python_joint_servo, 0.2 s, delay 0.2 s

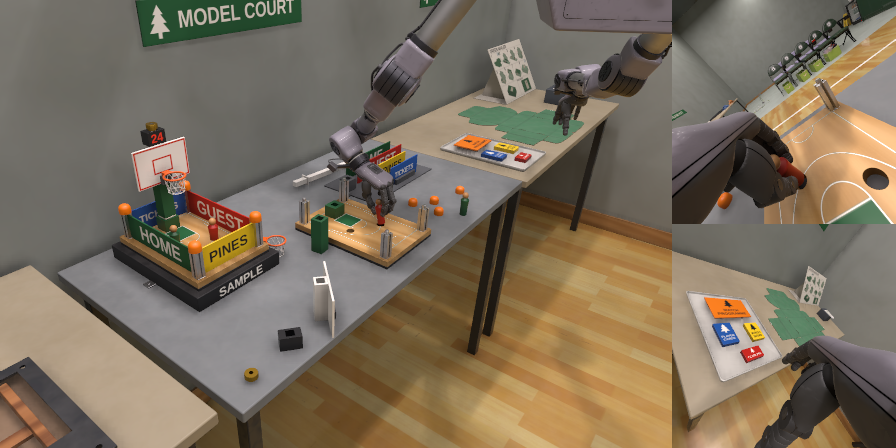R joints 25 -14 54 -20 -43 12, 618 -139 180, 0 0 -100, 100 0 0, 96, tips 15 -12 123, 26 105 124, 5 106 125, -16 106 122, -40 102 103. L joints -14 35 61 73 -95 -148, 94 448 67, -12 -19 -97, 48 85 -22, 17, tips 15 -30 124, 22 -61 126, 5 -62 125, -12 -42 56, -28 -39 51. Torso joints 718. Base. Camera -1214 376 753, 86 13 -49, 15 -99 1
right.servo_j([0.435, -0.240, 0.945, -0.345, -0.759, 0.204])
right.gripper.move(0.096)
right.move_thumb(0.015, -0.012, 0.123)
right.move_index(0.026, 0.105, 0.124)
right.move_middle(0.005, 0.106, 0.125)
right.move_ring(-0.016, 0.106, 0.122)
right.move_little(-0.040, 0.102, 0.103)
left.servo_j([-0.239, 0.609, 1.066, 1.270, -1.666, -2.585])
left.gripper.move(0.017)
left.move_thumb(0.015, -0.030, 0.124)
left.move_index(0.022, -0.061, 0.126)
left.move_middle(0.005, -0.062, 0.125)
left.move_ring(-0.012, -0.042, 0.056)
left.move_little(-0.028, -0.039, 0.051)
torso.move(0.718)
base.move(0.000, 0.000, 0.000)

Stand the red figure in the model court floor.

left.servo_j([-0.197, 0.590, 1.001, 1.230, -1.675, -2.617])
left.gripper.move(0.002)
left.move_thumb(0.017, -0.046, 0.118)
left.move_index(0.021, -0.051, 0.123)
left.move_middle(0.005, -0.054, 0.122)
left.move_ring(-0.011, -0.041, 0.057)
left.move_little(-0.027, -0.039, 0.051)
